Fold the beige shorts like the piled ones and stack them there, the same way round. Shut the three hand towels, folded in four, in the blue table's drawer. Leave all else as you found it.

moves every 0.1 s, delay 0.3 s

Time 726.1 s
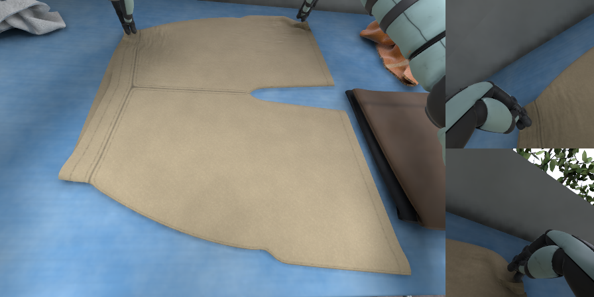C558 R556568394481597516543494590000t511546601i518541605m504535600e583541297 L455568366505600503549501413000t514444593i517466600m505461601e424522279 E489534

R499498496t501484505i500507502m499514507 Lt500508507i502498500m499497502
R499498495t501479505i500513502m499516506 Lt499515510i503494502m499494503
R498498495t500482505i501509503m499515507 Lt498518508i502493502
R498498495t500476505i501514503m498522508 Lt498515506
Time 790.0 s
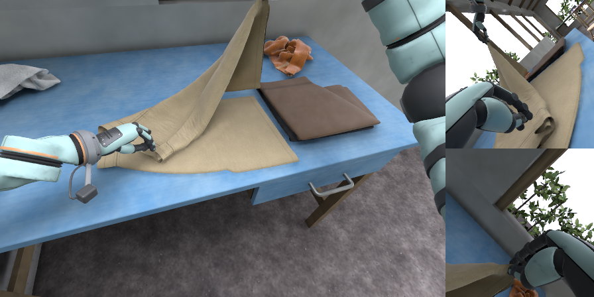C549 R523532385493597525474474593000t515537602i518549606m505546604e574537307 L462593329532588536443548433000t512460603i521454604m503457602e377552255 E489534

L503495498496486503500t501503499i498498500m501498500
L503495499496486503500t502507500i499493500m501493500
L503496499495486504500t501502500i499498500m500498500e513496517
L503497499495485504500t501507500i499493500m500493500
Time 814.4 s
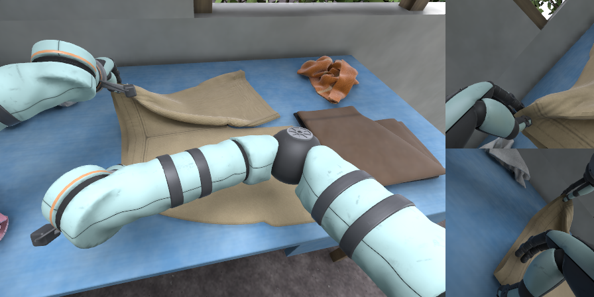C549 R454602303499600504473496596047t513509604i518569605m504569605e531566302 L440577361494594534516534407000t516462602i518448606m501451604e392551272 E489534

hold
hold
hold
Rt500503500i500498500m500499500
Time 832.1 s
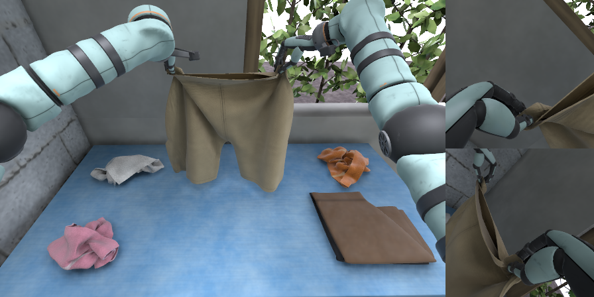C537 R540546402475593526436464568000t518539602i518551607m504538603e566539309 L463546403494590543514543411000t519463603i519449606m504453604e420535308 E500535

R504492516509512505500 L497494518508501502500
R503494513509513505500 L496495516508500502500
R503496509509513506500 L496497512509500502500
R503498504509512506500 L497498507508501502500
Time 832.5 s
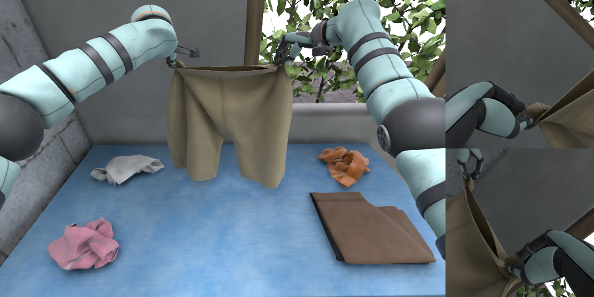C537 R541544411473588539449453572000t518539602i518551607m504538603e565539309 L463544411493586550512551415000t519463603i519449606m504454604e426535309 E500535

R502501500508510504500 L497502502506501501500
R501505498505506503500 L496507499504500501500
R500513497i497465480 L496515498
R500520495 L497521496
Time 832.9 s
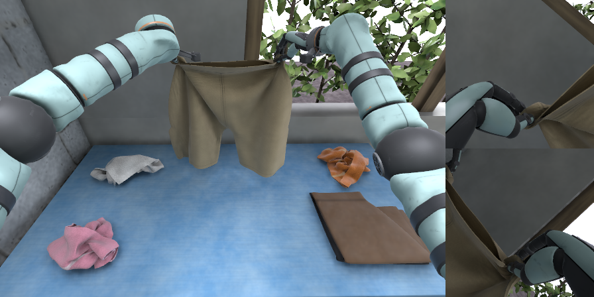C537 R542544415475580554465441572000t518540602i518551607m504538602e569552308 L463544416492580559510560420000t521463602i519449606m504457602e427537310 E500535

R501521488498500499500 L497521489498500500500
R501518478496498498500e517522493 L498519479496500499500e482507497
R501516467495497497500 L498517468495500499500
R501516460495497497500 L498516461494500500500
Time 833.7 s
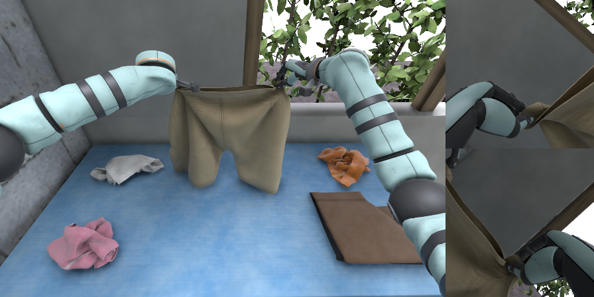C537 R542560399476584549462446575000t518539602i518551607m504537602e583573301 L462560400493584554510554417000t521463603i519449606m504457602e412545307 E500535

R501522470497499498500 L498522471497501500500
R501522469 L498523470497501500500
R500522470498499499500 L498523470497500500500
R500522470497499499500 L498523471497500500500
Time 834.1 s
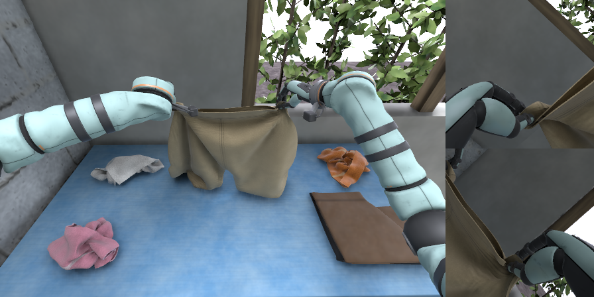C537 R542571386477586545460449576000t518539602i518551607m504537602e590584293 L462571387494586550510551414000t521463603i519449606m504457602e404549303 E500535

R501523471 L498524472
R501525472498500499500 L498525472498501500500t499466476
R500525472497499499500 L498526473497501500500e490510493
R500525472497499499500 L497526473497500500500
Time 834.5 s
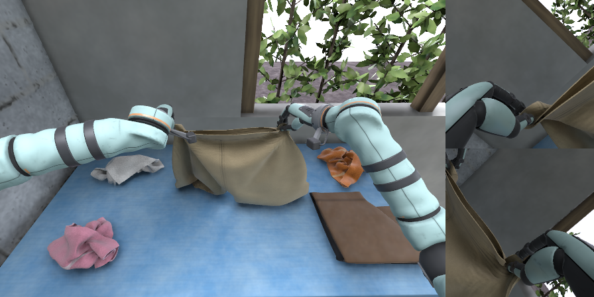C537 R542581374478587543459452577000t518539602i518551607m504537602e595593284 L462581375495588548509548413000t521463603i519449606m504457602e399555301 E500535

R501526473498499498500 L498526473497501500500
R501527473498499498500e503517476 L498527473
R501527473497500499500 L498528474498500500500
R501526475497500499500 L498528476498500500500
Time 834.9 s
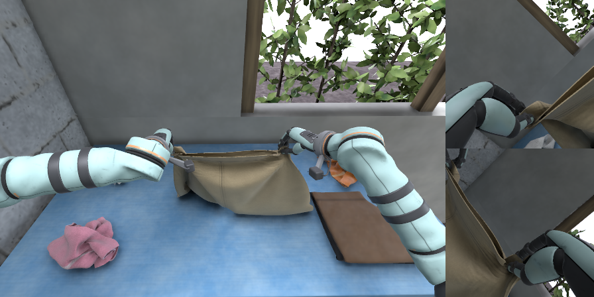C537 R542593362479589540457454578000t518539602i518551607m504537602e598600274 L462593363496589545508545411000t521463603i519449606m504458602e395560298 E500535

R500521481 L498522481498501500500
R500514487 L498514487
R500506493 L498507494499500501500
L499502497
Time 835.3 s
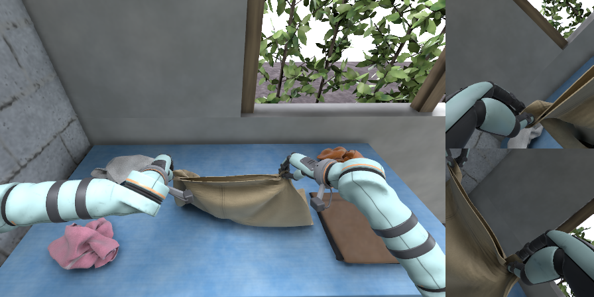C537 R542605353479590538456457579000t518539602i518551607m504536601e599607264 L462604354497590543507543410000t521462602i519449606m504459601e393567295 E500535

hold
R501498498
hold
hold
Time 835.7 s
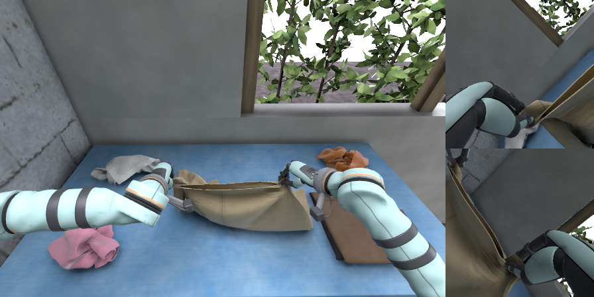C537 R542607352479590537456457579000t518539602i518551607m504536601e599608263 L462607353496591542507542410000t521462602i519449606m504459601e393568294 E500535

hold
L498499499
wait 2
R500498499 L498499500
R500498500 L498499501 B498500500
R500498502 L498499502e500495502 B497500500
R501497502 L498498502 B496500500
R501498503 L498498504 B494500500
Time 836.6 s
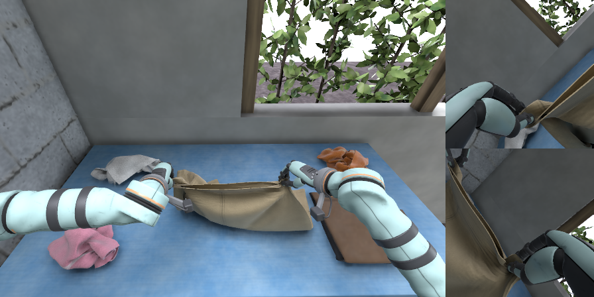C537 R542607352479590537456457579000t518539602i518551607m504536601e599608262 L462607353496591542507542410000t521462602i519449606m504459601e393568294 E500535

R500498505 L499498505 B493500500
R500497505 L498498506 B493499500
R500498506 L498499508500500500500 B492499500
R501498508 L499499509 B490500500
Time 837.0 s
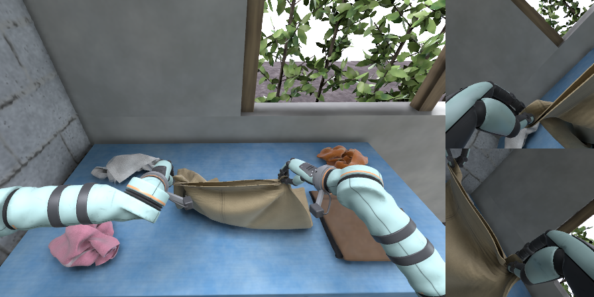C537 R542607354479591537456457579000t518539602i518551607m504536601e598607264 L462606355496591542507542410000t521462602i519449606m504459601e393567295 E500535

R501498509 L498499509 B489500501
R499497509 L497499509 B489500501
R499498510 L497499511 B488500500
R500498512 L498498512 B487499500
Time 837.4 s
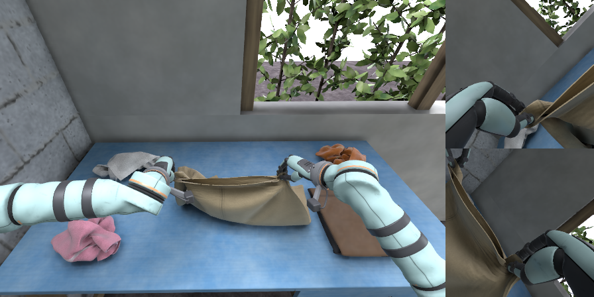C537 R542607358479591537456458579000t518539602i518551607m504536601e597606267 L462606359496591542507542409000t521462602i519449606m504459601e394566295 E500535

R500497512 L499498513 B487499500
R501498512 L499498514 B486500500
R501498514 L498499514 B485500500
R499498514 L497499514e505495504 B485499500
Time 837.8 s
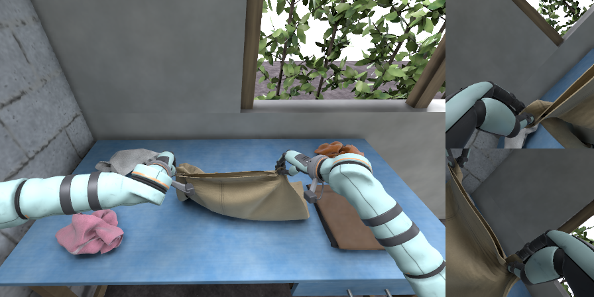C537 R542606364479591537456458579000t518539602i518551607m504536601e596604271 L462606365496591542507542409000t521462602i519449606m504459601e396566297 E500535

R499497514 L497499514 B485499501
R501498514 L498498515 B484499501
R501499515 L498499516 B483499500
R500497515 L498498516 B483500500
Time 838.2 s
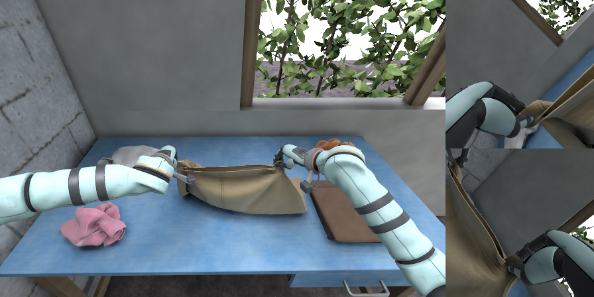C537 R542607371479591537456458579000t518539602i518551607m504536601e594602276 L462607372496591542507542409000t521462602i519449606m504459601e399565298 E500535

R500497515 L498498516 B484500500
R499497516 L497498516 B484499500
R500498516 L497499517 B483499501
R501498515 L498499517 B483500501
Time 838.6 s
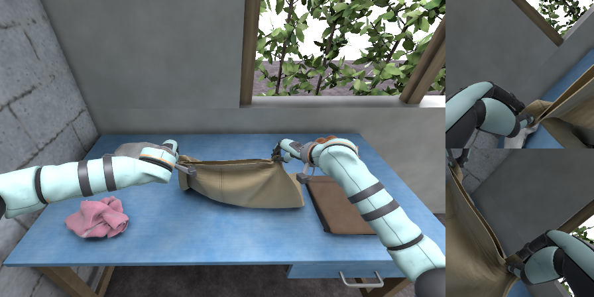C537 R542607378479591537456457579000t518539602i518551607m504536601e590599281 L462607379496591542507542409000t521462602i519449606m504460601e402564300 E500535

R500497514 L498498515 B484500500
R499497515 L497498515e510496506 B484499500
R500498515 L497499516 B484499500
R501498514 L498499515 B484499500
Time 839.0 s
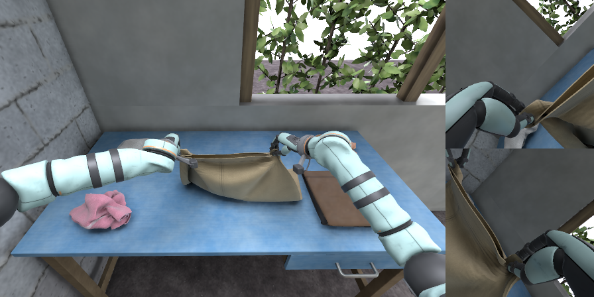C537 R542607386479591537456458579000t518539602i518551607m504536601e587596286 L462607387496591542507542409000t521462602i519449606m504460601e406564302 E500535

R500497514 L498498514 B485500500
R500497513 L498498513 B486500501
R500498512 L497499513 B486499501
R500498512 L497499513 B486499500
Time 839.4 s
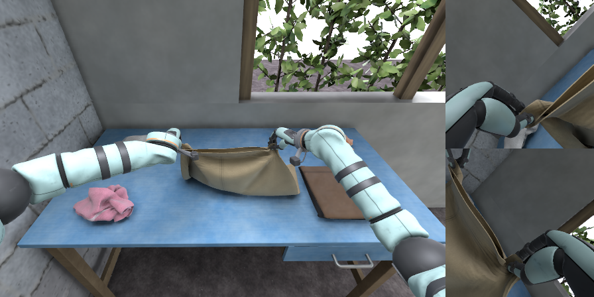C537 R542607393479591537456458579000t518539602i518551607m504536601e583592291 L462607394496591542507542409000t521462602i519449606m504460601e410563304 E500535

R501497511 L499498511 B487500500
R501497510 L498497510 B489500500
R500497510 L497498510 B490500500
R500498509 L497499510 B490499500
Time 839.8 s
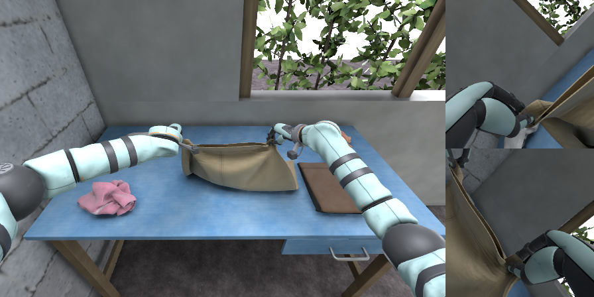C537 R542607399479591537456458579000t518539602i518551607m504536601e580588295 L462607400496591542507542409000t521462602i519449606m504460601e415563306 E500535

R500497508 L497499509m500504498 B491499500
R501496506 L498498506 B492500500
R501497505 L498498505 B493500500
R500497504 L498499505i497532482 B494500500
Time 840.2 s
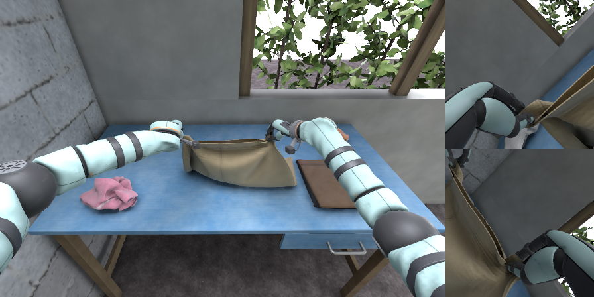C537 R542607404479591537456458579000t518539602i518551607m504536601e576584298 L462607405497591541507542409000t521462602i519449606m504460601e419563308 E500535

R500498503 L497499504 B495500501
R500498502 L497499502 B496500501
R500497501 L498499501 B497500500
L498499500
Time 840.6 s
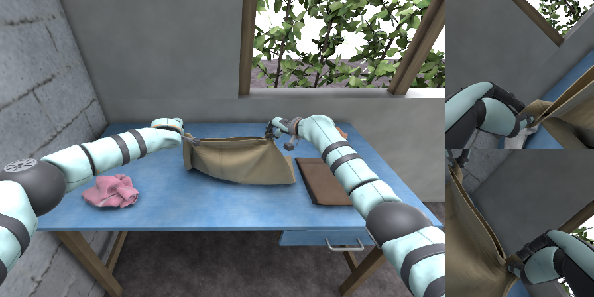C537 R542607407479590537456457579000t518539602i518551607m504536601e573581301 L462607408497591542507542409000t521462602i518449606m504460601e422563309 E500535

hold
L498499499
hold
hold
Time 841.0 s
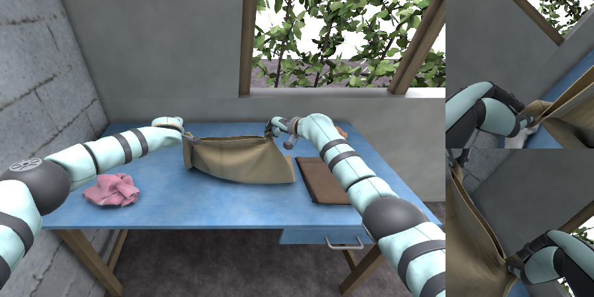C537 R542607408479590537456457579000t518539602i518551607m504536601e572581302 L462606409496591542507542410000t521462602i518449606m504461601e423563309 E500535

hold
R500498497 L500498498
R500499496 L500499496
R500503490 L499504491501500500500
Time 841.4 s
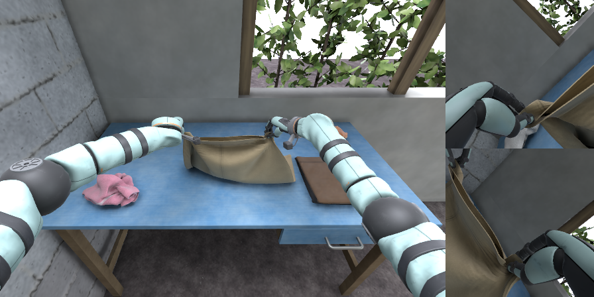C537 R542607408479590537456457579000t518539602i518551607m504536601e572581301 L462607409496591542507542410000t521462602i518449606m504461601e423563309 E500535

R500509483501500500500 L498510484501501500500
R501514476 L499516477501502500500
R501518471501500501500 L498520472501502500500
R501519470 L498521471501502500500
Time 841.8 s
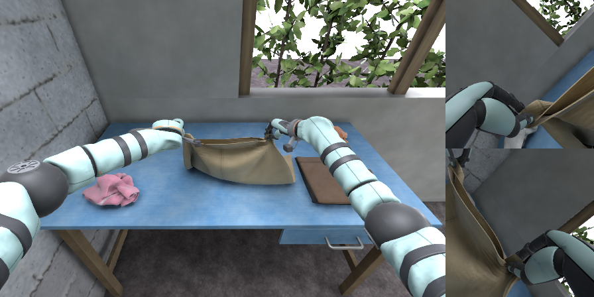C537 R542610405479590538456457579000t518539602i518551607m504536601e575585298 L462609406497590543506543410000t521462602i518449606m504461601e420565308 E500535

R500520471 L499522472501502500500
R500520472501500501500 L498522473501502500500e486513490
R501520473 L498522473501502500500
R501519473 L499521473501502500500
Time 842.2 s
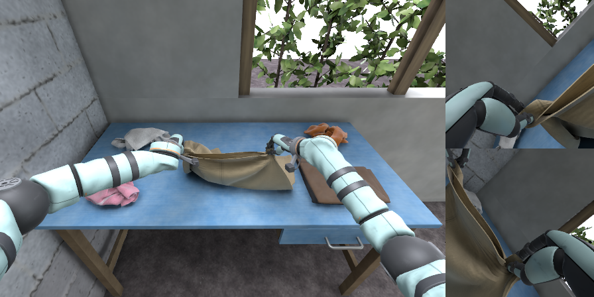C537 R542619393479590539457456578000t518539602i518551607m504536601e582597288 L462618395498589545504545411000t521462602i518449606m504461601e411572304 E500535

R501518474500500501500 L499520474501503500500
R501519474501500501500 L498520475
R500519475 L498520476501502500500
R500518476 L498519476e492511490
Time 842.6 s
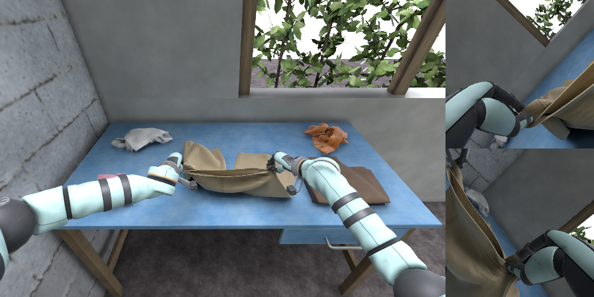C537 R542628382478589540457454578000t518540602i518551607m504536601e585606278 L462628384500589546500546411000t521462602i518449606m504461601e405578299 E500535

R500517476501499501500 L498519477501501500500
R501517477501498501500 L498519478
R501517478500498500500 L498518477
R500517478500498500500 L498518478
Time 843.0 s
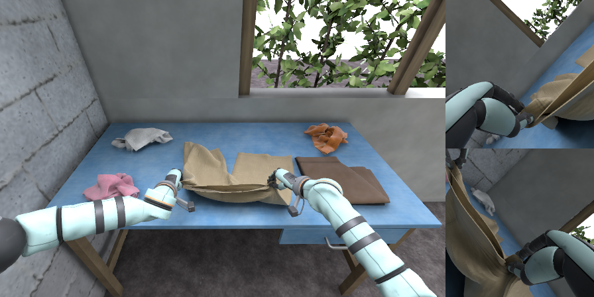C537 R542636372477588542457452577000t518540602i518551607m504536601e587612268 L462636375501588548499548412000t521462602i518449606m504461600e402584294 E500535

R500517478500498501500 L498518479501500500500
R501516479501498501500 L498518479e497511490
R501516479501498500500 L498517479501500501500
R500516480500498500500 L498516480
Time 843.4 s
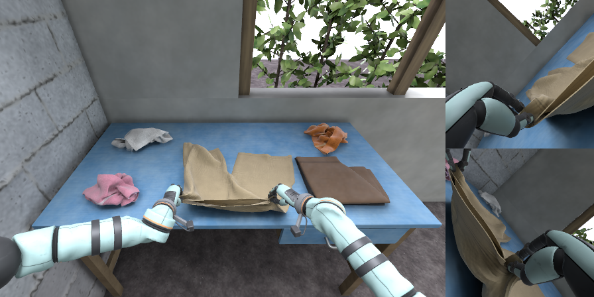C537 R542645364475588542456452575000t518540602i518551607m504536601e590615260 L462644366502587549499549413000t521462602i518449606m504461600e400590289 E500535

R500516480500498501500t501533476 L498517481
R500515481500498501500e507501488 L498517481501500500500
R501513483500498500500e506500491 L498515483
R501510486500498500500e506498494 L498511487
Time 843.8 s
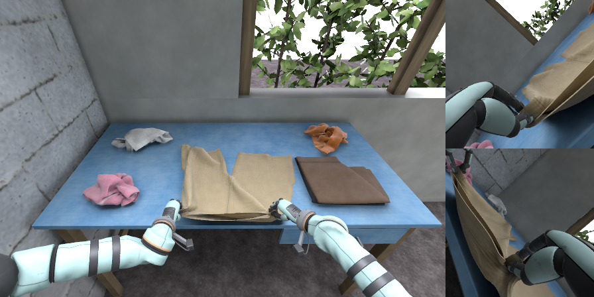C537 R542653356474587542454450574000t518540602i518551607m504536601e592616254 L461652358501587549498549413000t521462602i518449606m504461600e399595285 E500535

R500505491 L498507491
R500502495
hold
hold
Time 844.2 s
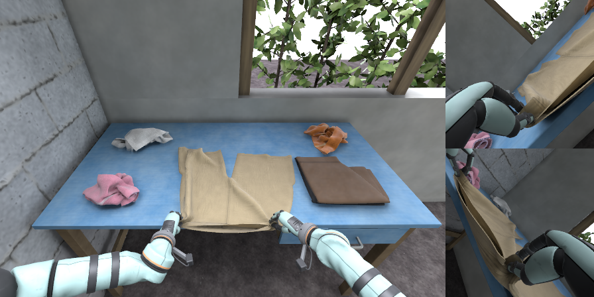C537 R542658351473587542452450572000t518540602i518551607m504536601e594617251 L461657353501587550498550414000t521462602i518449606m504461600e399599282 E500535

hold
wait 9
R501501496
R503505495
R505508494
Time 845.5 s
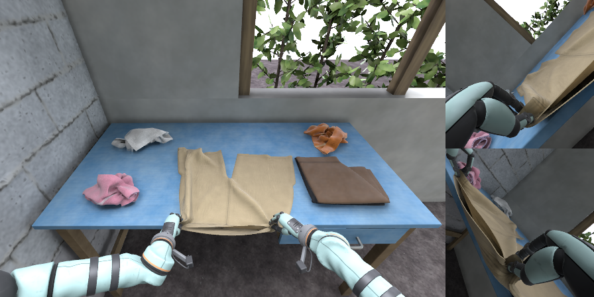C537 R542658350473587542452450572000t518540602i518551607m504536601e594616251 L461658352501587550498550413000t521462602i518449606m504461600e399599281 E500535

R505509493t501533477i497466481
R505506493t499525485i497472486m500498498
R504503495t496507497i499485494m500505502 Lt498467477i498533482
R503502496t494489502i499498498m499515504
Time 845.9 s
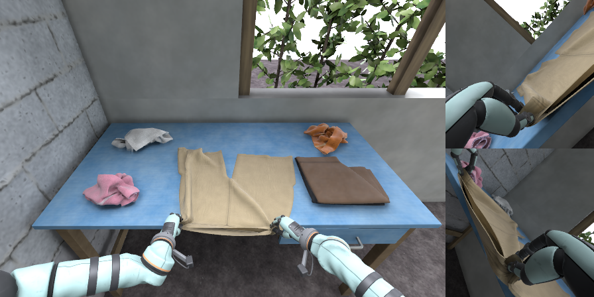C537 R543662349472586542452450572000t519540602i518551607m504536601e596615251 L462658352502587550498550413000t522461602i518449606m504461600e399599281 E500535

Rt493492502i498494498m500511504 Lm500503499
R502499497t492485502i498499498m500515503
R501499497t494490501i499497498m500506501
R500499498t498489500i499506499m500507500 Lt498468477i498535481
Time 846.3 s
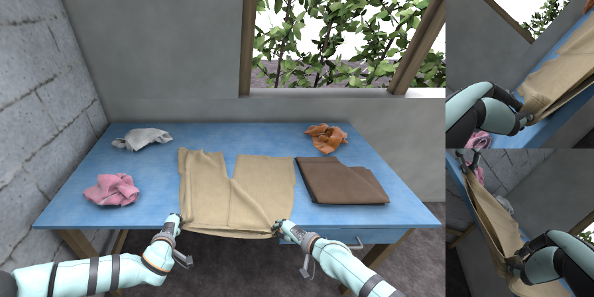C537 R544663348473587542452450572002t516534604i519551606m503547605e598614251 L461658352501587550498550414000t522460602i517448607m504462600e399599281 E500535

R500498498t501498500i500503500m500500499
R500498498t502496500i500508501m500505500
R500498498t502499500i501504501m500502500 Lt498467477m501502499
R500498498t501495500i500506500m500506500
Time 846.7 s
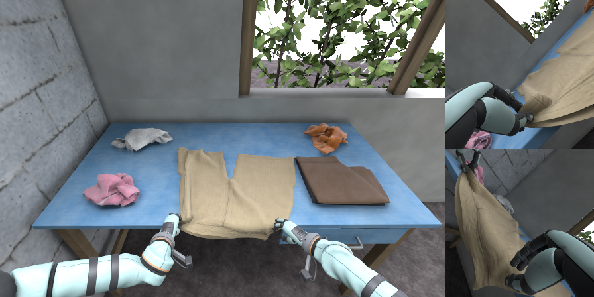C537 R545663347473587542452450572017t511523605i517552605m504554605e599614250 L461658352501587550498550413000t522460602i517448607m503463600e399599281 E500535

R501498498t500498500i500502500m500501500 Lt498467476
R501498498t500495500i500505500m500505500 Lm500503498
R501497498t500498500i500502500m500502500
R501497498t500495500i500505500m500505500
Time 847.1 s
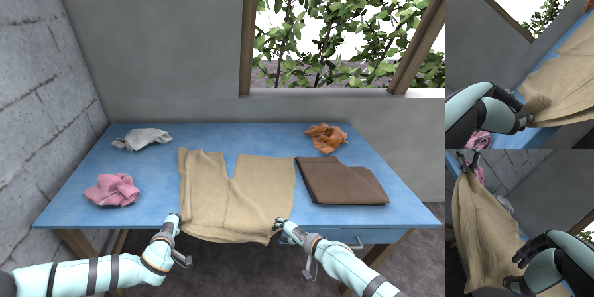C537 R546663347473587542452450572025t513521605i518558605m503558605e599613250 L461658352501587550498550413000t522460602i517448607m504463600e399599281 E500535

R502497497t500498500i500502500m500501500 Li498536481
R504493496498499498500t500495500i500505500m500504500 Lt497467476
R507488494496499497500t500498500i500502500m500502500 Lm501502499
R511483492495500496500t500495500i500504500m500505500 Lt498466475i498536480
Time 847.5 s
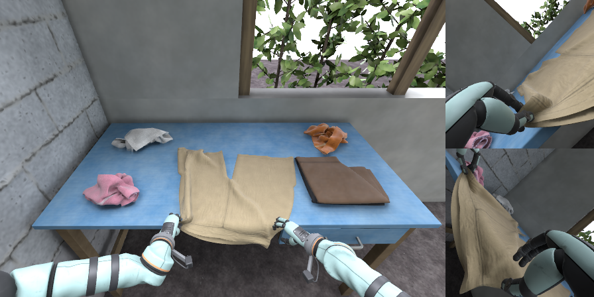C537 R546663346473587542452450572032t513517605i518562605m503562605e600613249 L461658352501587550498550413000t522460602i517448607m503464600e399599281 E500535

R515479490494501496500t500498500i500501500m500502500
R518475488495501497500t500496500i500504500m500504500
R518474488495500497500t500498500i500502500m500502500
R514479490496499497500t500497500i500504500m500503500
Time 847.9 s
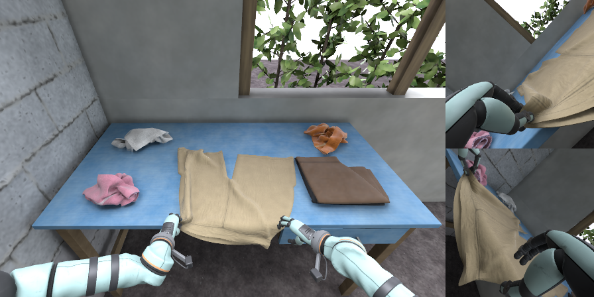C537 R551656343477591535450459576039t512513605i518565605m503566605e602613245 L461658352501587550498550413000t522460603i517449607m505464600e399599281 E500535

R509485493497500498500i500502500
R504492497
R501497499
hold
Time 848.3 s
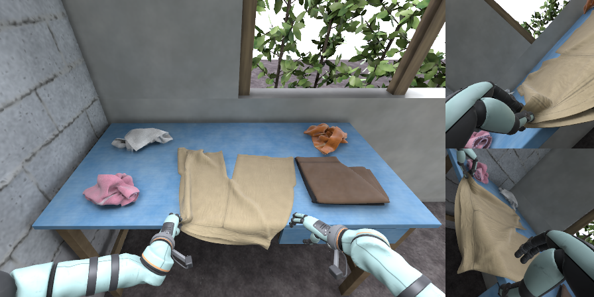C537 R558648338481594529448465578045t512511605i518568605m503568605e608608242 L461658352501587550498550413000t523460603i518449607m505464600e399599281 E500535

hold
hold
R499498499
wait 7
L497501498
L495504496
L493507495
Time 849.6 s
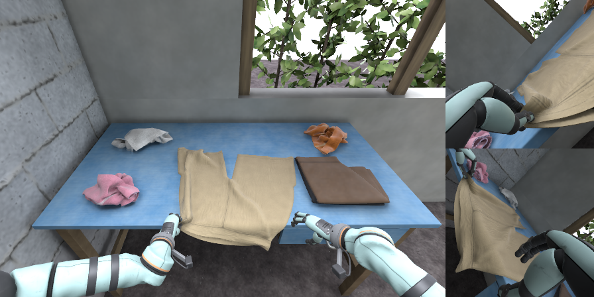C537 R558647338481594529448466578046t512510605i518569605m503569605e608608242 L461658352501587550498550413000t523460603i518449607m505464600e399599281 E500535

R499498499 L492509495t497466476i498533482
L494506495t495474484i498529486m499500500
L495503496t492492496i499516494m499495503
L496501498t490509501i500503497m499488505
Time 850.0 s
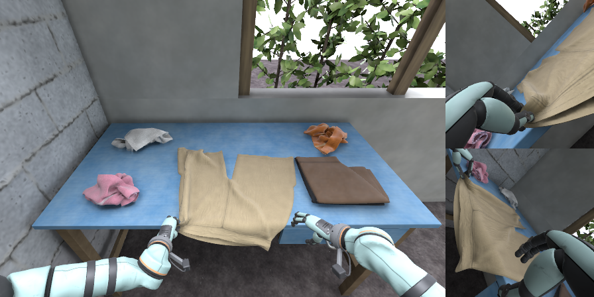C537 R558647338481594529448466578046t512510605i518569605m503569605e608608242 L458661351501587550498550413000t523460603i518449607m505464600e398600280 E500535

L497500498t490508502i500505498m499489506
L498500498t489513501i501501497m499483505
L498499498t491509501i500505498m499487504e499497503
L498499498t493511499i500499498m499485502
